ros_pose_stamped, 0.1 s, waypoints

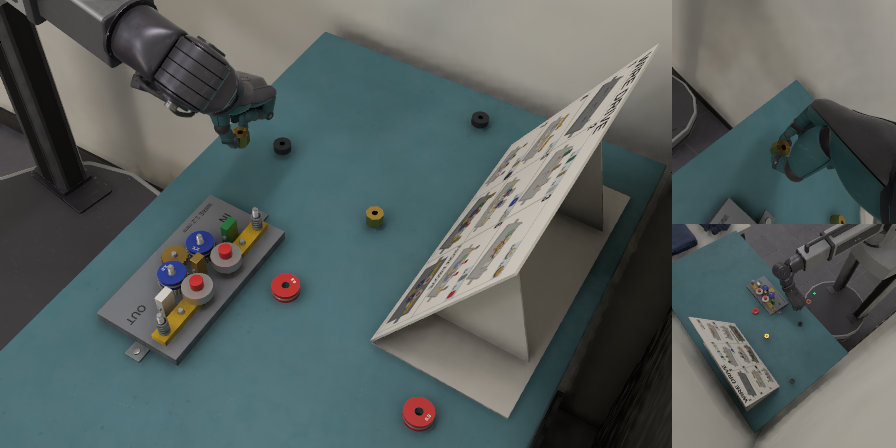R 582 122 81, 0 0 -100, -35 94 0, 2, tips 15 32 122, 16 66 123, 7 32 70, -8 28 64, -17 31 57. Base. Camera 1230 -417 890, -41 48 -77, 75 66 1
pose: {position: {x: 0.5823, y: 0.1217, z: 0.0811}, orientation: {x: -0.176, y: 0.984, z: 0.002, w: 0.002}}
gripper: {position: 0.0020}
thumb: {thumb_x: 0.0152, thumb_y: 0.0322, thumb_z: 0.1216}
index: {index_x: 0.0158, index_y: 0.0665, index_z: 0.1228}
middle: {middle_x: 0.0071, middle_y: 0.0321, middle_z: 0.0697}
ring: {ring_x: -0.0078, ring_y: 0.0285, ring_z: 0.0643}
little: {little_x: -0.0171, little_y: 0.0306, little_z: 0.0566}
base: {forward: 0.0000, left: 0.0000, turn_left: 0.000}

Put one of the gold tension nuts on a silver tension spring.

pose: {position: {x: 0.6718, y: 0.0549, z: 0.1044}, orientation: {x: -0.235, y: 0.972, z: 0.002, w: -0.001}}
gripper: {position: 0.0000}
thumb: {thumb_x: 0.0161, thumb_y: 0.0434, thumb_z: 0.1180}
index: {index_x: 0.0163, index_y: 0.0565, index_z: 0.1209}
middle: {middle_x: 0.0071, middle_y: 0.0320, middle_z: 0.0694}
ring: {ring_x: -0.0081, ring_y: 0.0287, ring_z: 0.0635}
little: {little_x: -0.0166, little_y: 0.0306, little_z: 0.0573}
base: {forward: -0.0006, left: -0.0001, turn_left: 0.000}
